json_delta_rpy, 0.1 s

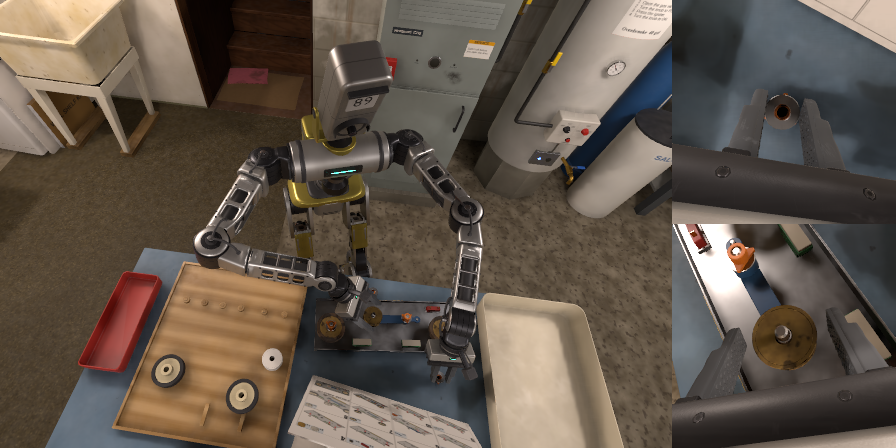R 492 6 62, 38 60 -71, 84 -54 0, 70. L 685 146 23, 41 -12 -91, -29 -96 0, 29. Base. Camera 776 -221 1014, -53 17 -83, 23 97 5

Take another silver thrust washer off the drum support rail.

{"right": {"position": {"x": 0.3, "y": -0.4, "z": -0.1}, "grip": 0.38}, "left": {"grip": 0.38}}
